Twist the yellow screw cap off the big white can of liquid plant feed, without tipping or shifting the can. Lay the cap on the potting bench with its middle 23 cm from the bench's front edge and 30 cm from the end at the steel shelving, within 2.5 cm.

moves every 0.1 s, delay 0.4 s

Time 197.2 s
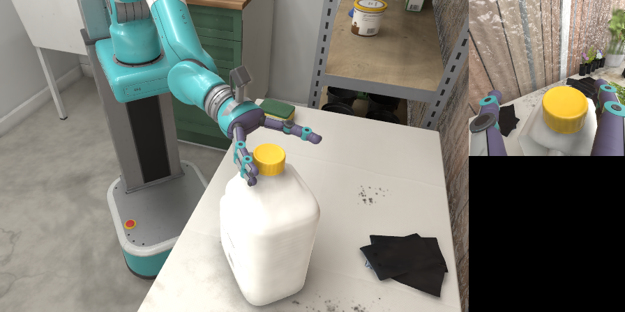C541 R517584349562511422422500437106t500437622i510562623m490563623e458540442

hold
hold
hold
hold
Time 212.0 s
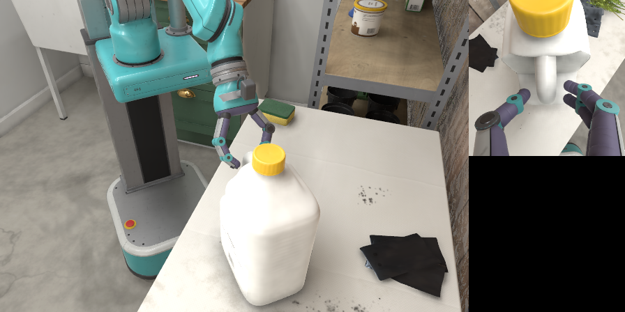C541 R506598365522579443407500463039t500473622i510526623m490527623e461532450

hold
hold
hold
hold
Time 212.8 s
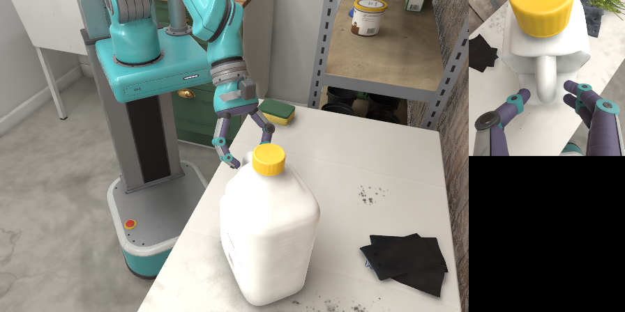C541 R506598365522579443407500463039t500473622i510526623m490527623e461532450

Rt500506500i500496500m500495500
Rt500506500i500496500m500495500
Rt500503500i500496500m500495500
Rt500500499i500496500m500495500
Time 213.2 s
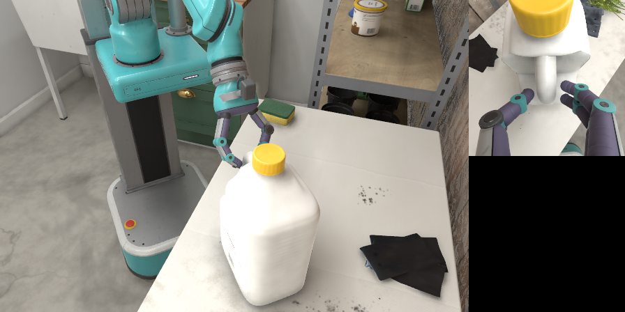C541 R506598365522579443407500463030t500478622i510522623m490522623e461532450

Ri500496500m500500499
Rt500506498i500498500m500496499
Rt500518493i500490496m500488495
Rt500528487i500482493m500480492
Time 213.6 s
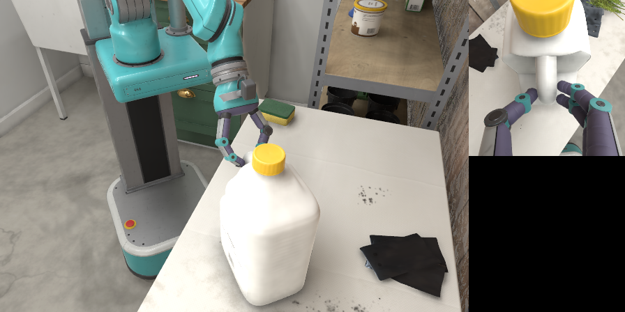C541 R506598365522579443407500463021t500482623i510518623m490517623e461532450

Rt500530483i500479490m500477490
R499498501
R499497502t500528484i500479490
R498495503
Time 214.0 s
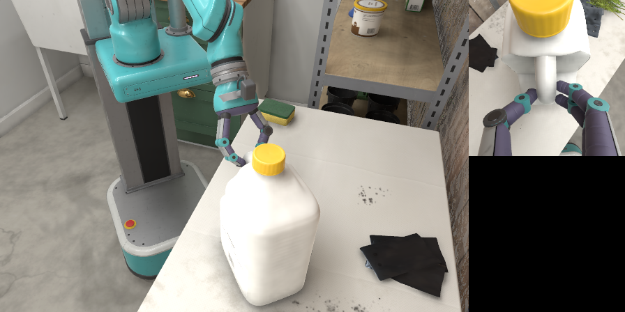C541 R506598365522579443407500463018t500484622i510516623m490516623e461532450

R498495505500501499500
R497495506
R497495508
R497495509500501500500
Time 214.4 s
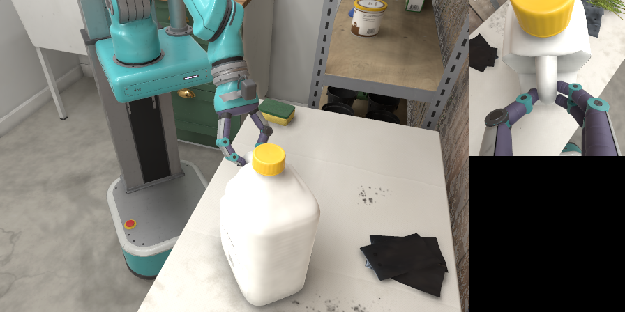C541 R506598365522579443407500464016t500485622i510516623m490515623e461531450

R497495510
R497495509
R498495508
hold
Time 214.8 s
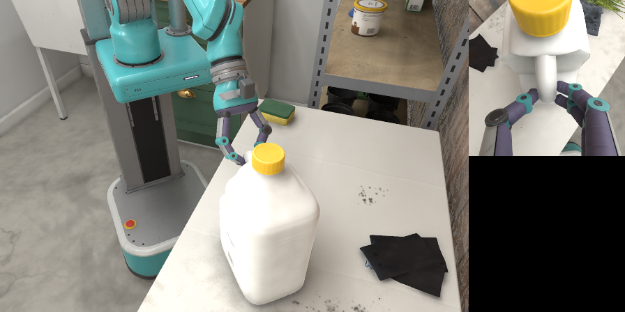C541 R506598366522579443407500464016t500485622i510516623m490515623e460530451

R499495504
hold
hold
hold
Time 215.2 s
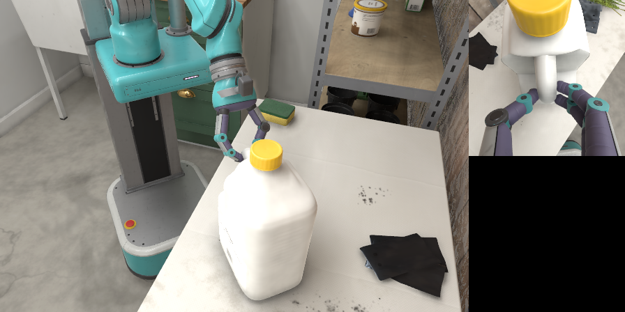C541 R505598368521579443406500465016t500485622i510516623m490515623e460529453

hold
hold
hold
hold
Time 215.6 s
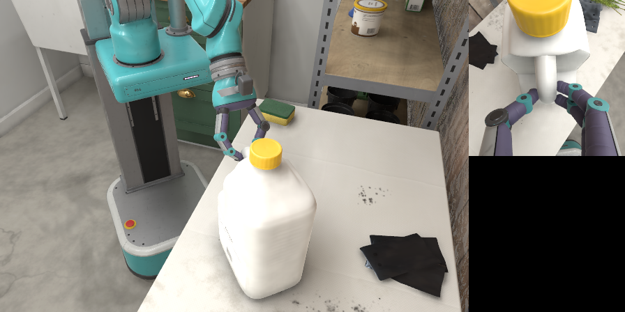C541 R505598368521579443406500465016t500485622i510516623m490515623e460529453

hold
hold
hold
R500495500
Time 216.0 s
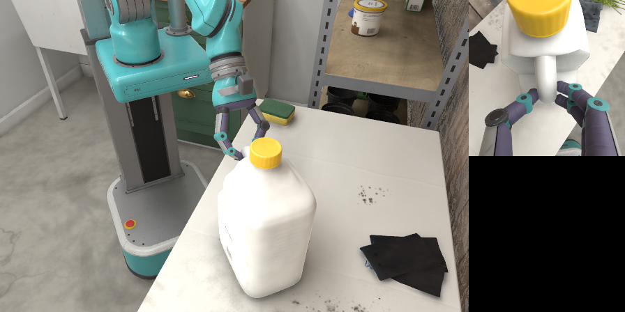C541 R505598368521579443406500465016t500485622i510516623m490515623e460529453

hold
hold
hold
hold
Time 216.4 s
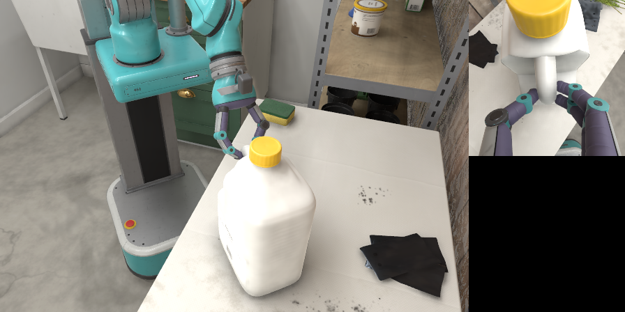C541 R505598369521579443406500465016t500485622i510516623m490515623e460528453

hold
R500497498
hold
hold
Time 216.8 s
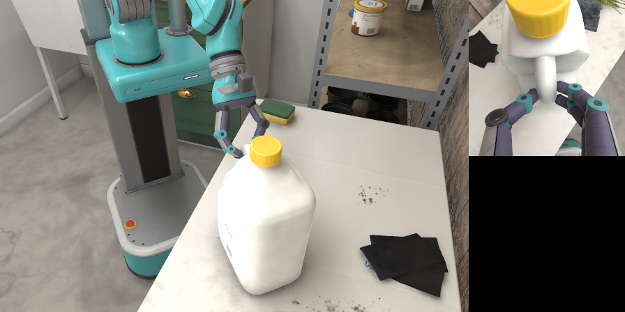C541 R505597369521579443406500465016t500485622i510516623m490515623e460528453

hold
hold
hold
hold
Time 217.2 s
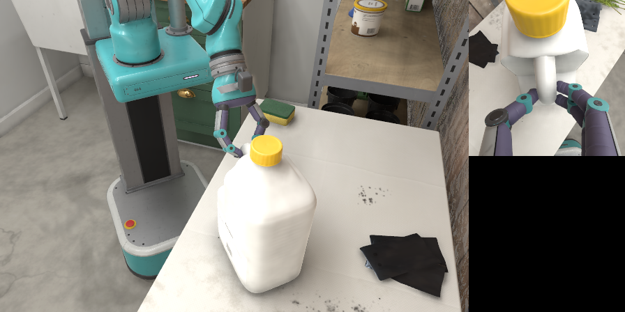C541 R505597369521579443406500465016t500485622i510516623m490515623e460528453

R500499497
hold
hold
hold
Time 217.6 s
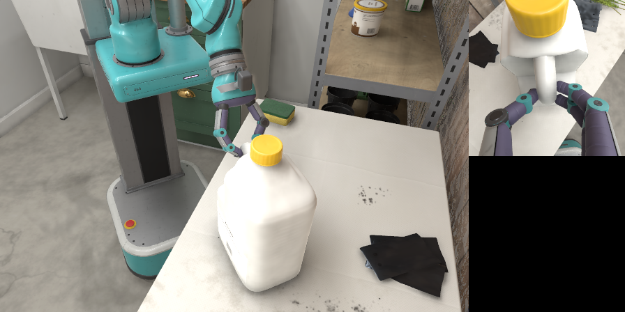C541 R505597369521579443406500465016t500485622i510516623m490515623e460528453

Ri500478490
hold
hold
hold
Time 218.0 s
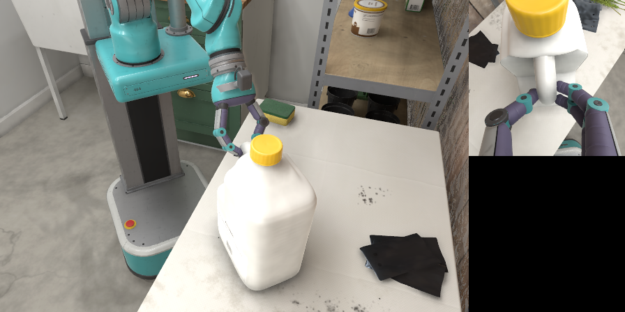C541 R505597370521579443406500465016t500485622i510516623m490515623e460528453

hold
hold
hold
hold
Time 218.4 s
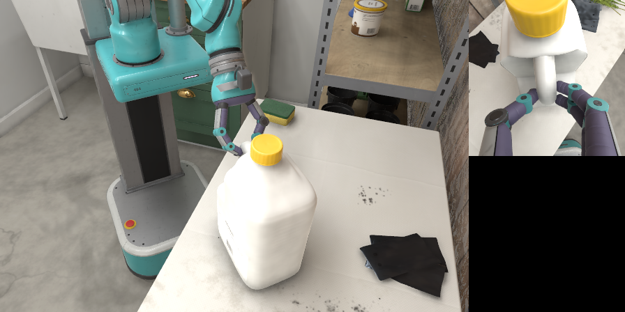C541 R505597370521579443406500465016t500485622i510515623m490515623e460528453

hold
hold
hold
hold
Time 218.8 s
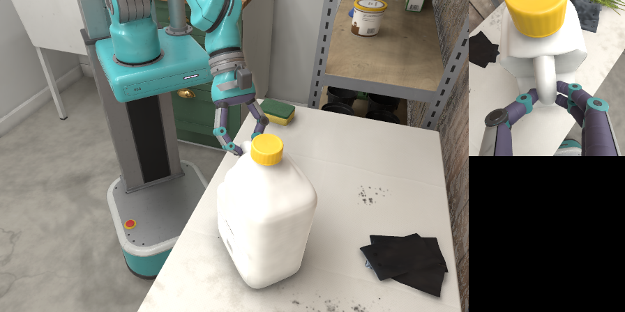C541 R505596370521579443406500465016t500485622i510515623m490515623e460528454

hold
hold
hold
hold
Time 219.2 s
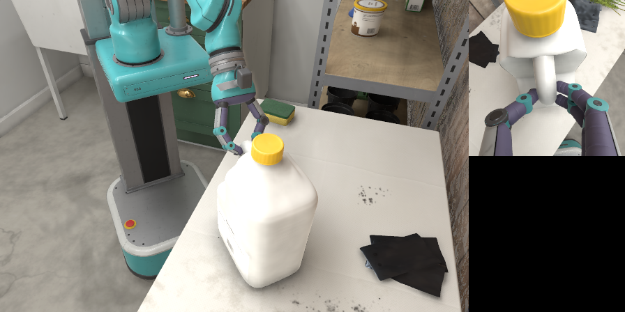C541 R505596370521579443406500465016t500485622i510515623m490516623e460528454

hold
hold
hold
hold
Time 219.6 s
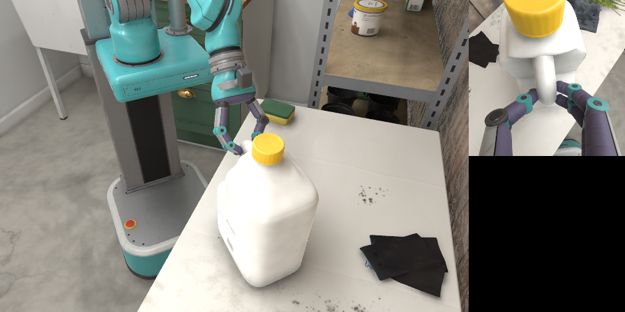C541 R505596370522579443406500465016t500485622i510515623m490516623e460528454

Rt500527486i500478489
hold
hold
hold
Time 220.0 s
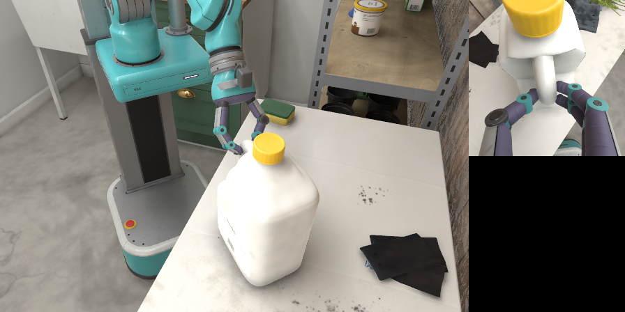C541 R505596370522579443406500465016t500485622i510515623m490516623e460528454

hold
hold
hold
R500503496500502500500
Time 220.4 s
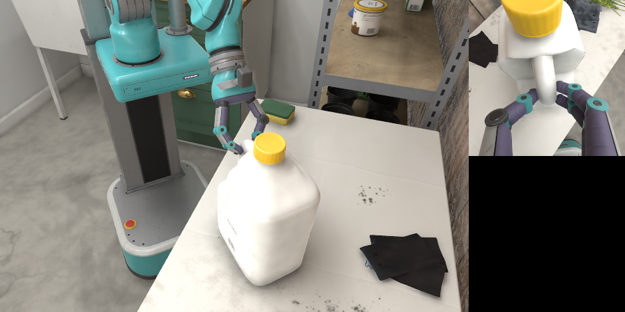C541 R505596370522579443407500464016t500485622i510515623m490516623e460527454

R499503498500503500500
R499503501499504499500
R498503502499505499500
R498502503500505499500
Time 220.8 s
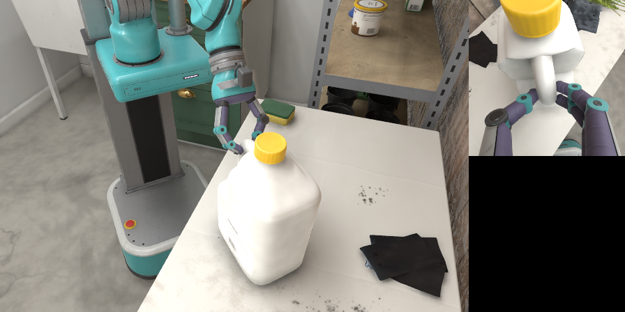C541 R505596370522579443407500464016t500485622i510515623m490516623e460527454

R498501503500505500500
R498500503500505500500
R498499503500504499500
R499498502500504499500
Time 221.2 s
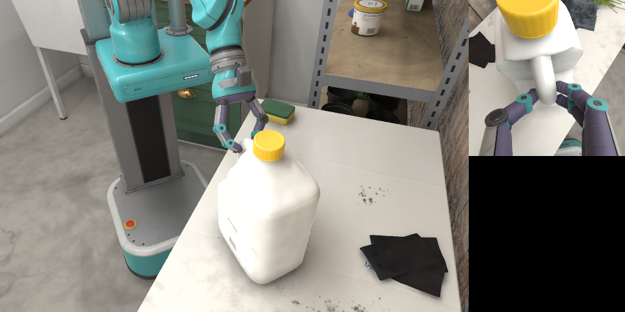C541 R504596372519579442405500468016t500485622i510515623m490516623e460526455

R499498501m500476489
R499499499499501499500
R499500497499499499500
R500501495
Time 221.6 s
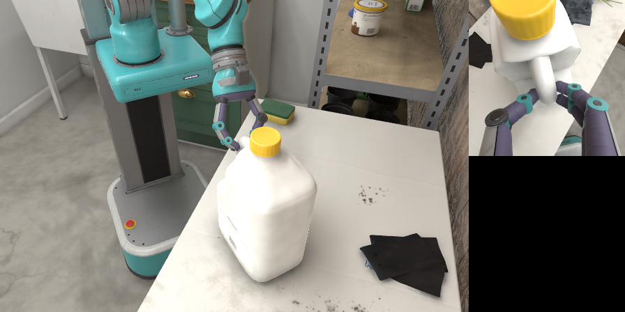C541 R504597374516579441404500473016t500485622i510515623m490517623e460525457

R500502494500500500500
R500503495
hold
hold
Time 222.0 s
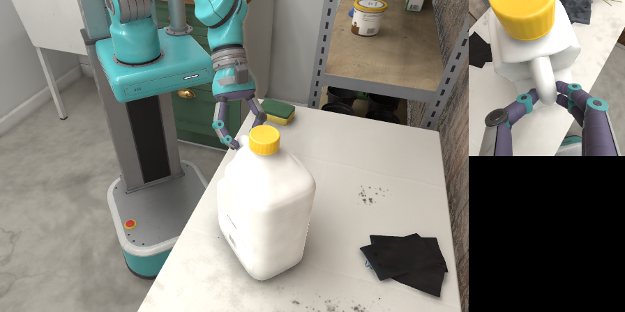C541 R504597375517579441404500473016t500485622i510515623m490517623e460525457

hold
hold
hold
hold
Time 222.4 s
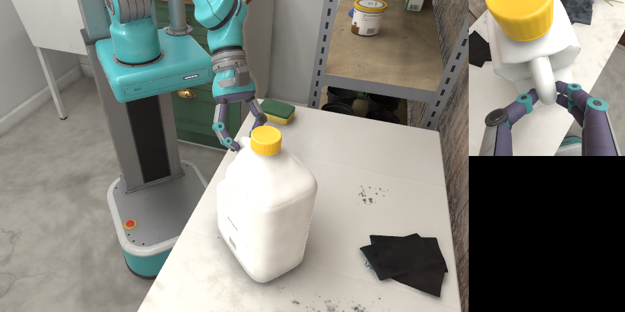C541 R504598374517579441404499472016t500485622i510515622m490517623e460525457

hold
hold
hold
Rt500526486m500475488
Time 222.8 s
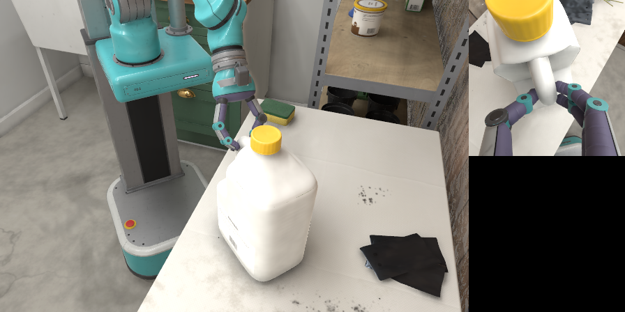C541 R504598375517579441404499472016t500485622i510515622m490517623e460525457

hold
hold
hold
hold
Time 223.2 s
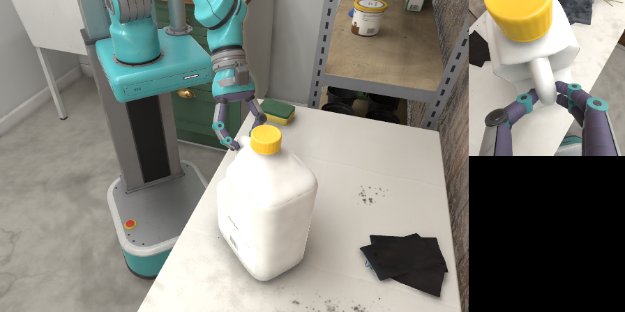C541 R504598375517579441404499472016t500485622i510515622m490517623e460525457

hold
hold
hold
hold
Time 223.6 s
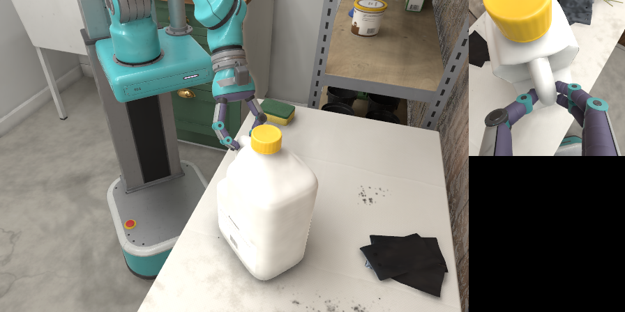C541 R504598375517579441404499472016t500485622i510515622m490517623e460525457

hold
hold
hold
hold
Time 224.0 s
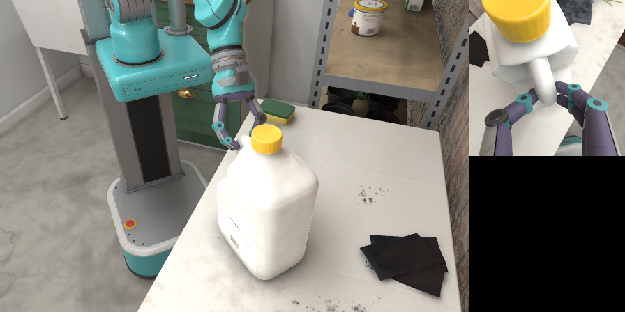C541 R504598375517579441404499472016t500485622i510514622m490517623e460525457

hold
hold
hold
hold
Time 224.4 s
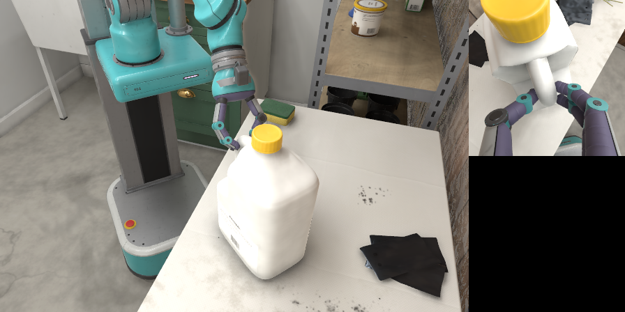C541 R504598375517579441404499472016t500485622i510514622m490517623e460525457

hold
hold
hold
hold
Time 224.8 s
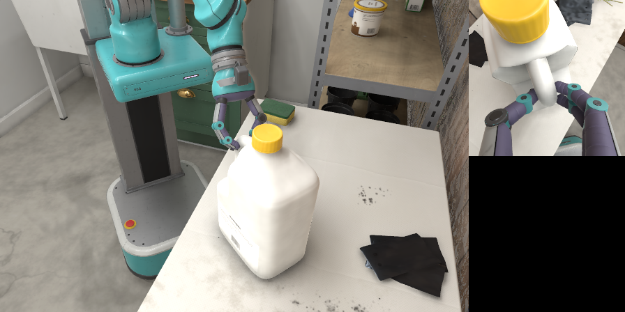C541 R504598375517579441404499472016t500485622i510514622m490517623e460525457

hold
hold
hold
hold
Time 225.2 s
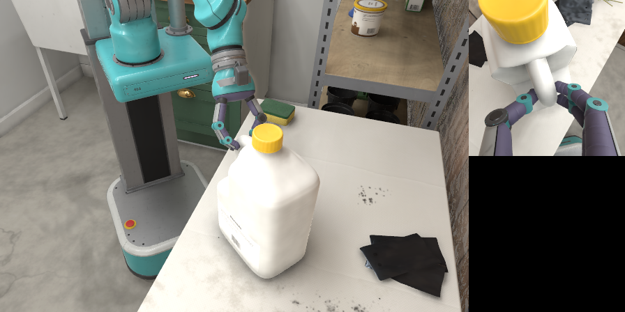C541 R504598375517579441404499472016t500485622i510514622m490517623e460525457

hold
hold
hold
hold
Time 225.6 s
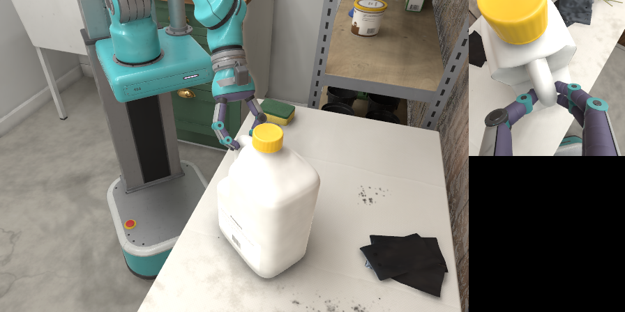C541 R503598375516579441404499472016t500485622i510514622m490517623e460525457

hold
R501501495
hold
hold
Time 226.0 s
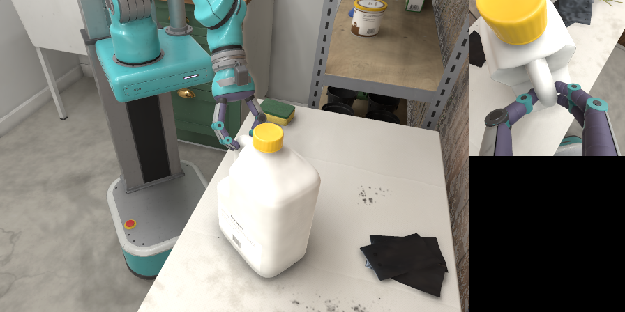C541 R503598375516579441404499472016t500485622i510514622m490517623e460525457

hold
hold
Rt500526487m500473488
hold
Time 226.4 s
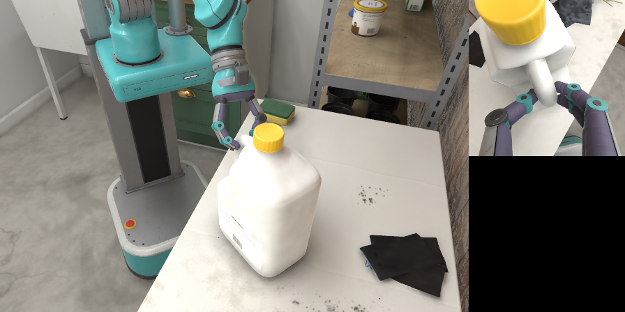C541 R504598375516579441404499472016t500485622i510514622m490517623e460525457

hold
hold
hold
hold
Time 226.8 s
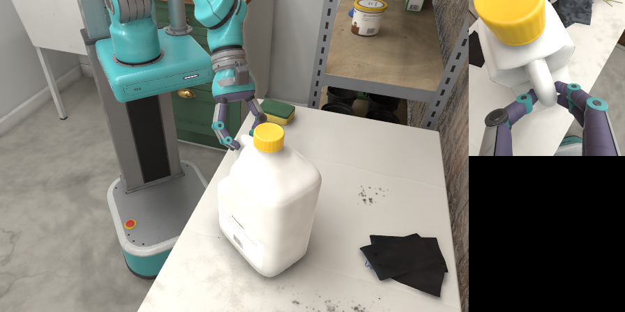C541 R504598375516579441404499472016t500485622i510514622m490517623e460525457

hold
hold
hold
hold
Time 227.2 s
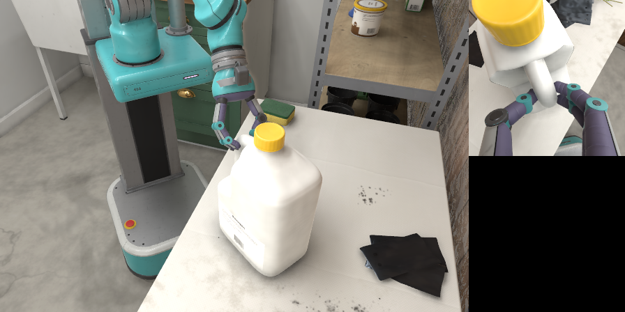C541 R504598375516579441404499472016t500485622i510514622m490517623e460525457

hold
hold
hold
hold
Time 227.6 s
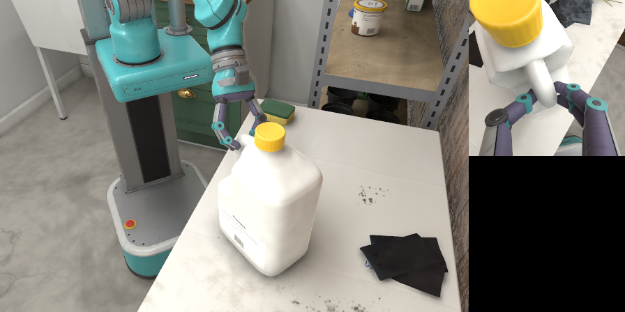C541 R504598374516579441404499472016t500485622i510513622m490517623e460525457

Ri500482490m500473487
hold
hold
R501501497
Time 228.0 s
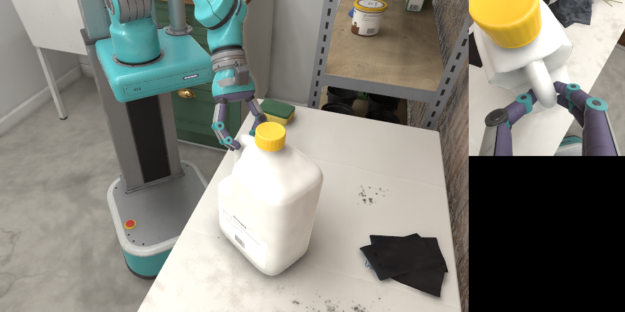C541 R503598374516579441404499472016t500484622i510513622m490517623e460525457

R501502499t500522490i500487494m500479491
R501502500t500518493i500490496m500482493
R501501500t500515494i500493497m500484494
R501500500t500513496i500494498m500486496
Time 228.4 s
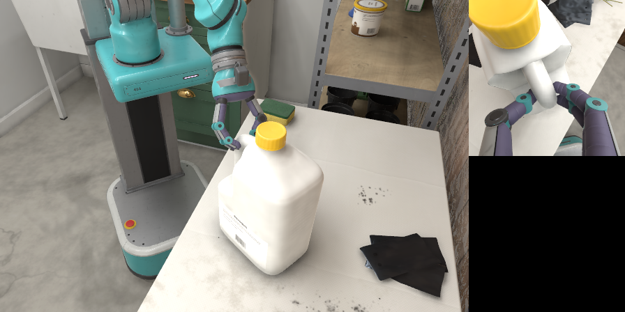C541 R503598374516579441404499472016t500484622i510512621m490517623e460525457

R501501500t500512496i500495498m500487496
Rt500511496i500496498m500488496
hold
Rt500510497i500497499m500489497
